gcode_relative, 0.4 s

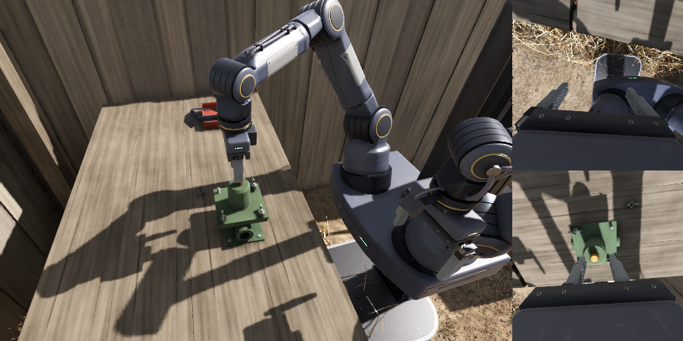R 498 -77 176, 0 0 -100, -10 -100 0, 44. L 220 220 173, 0 0 -100, 0 -100 0, 110. Base. Camera 607 440 641, -22 -72 -66, -96 29 0

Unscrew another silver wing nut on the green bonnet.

T1 G91 G1 X-37.5 Y51.3 Z-49.8
T2 G91 G1 X0.2 Y0.4 Z-0.1
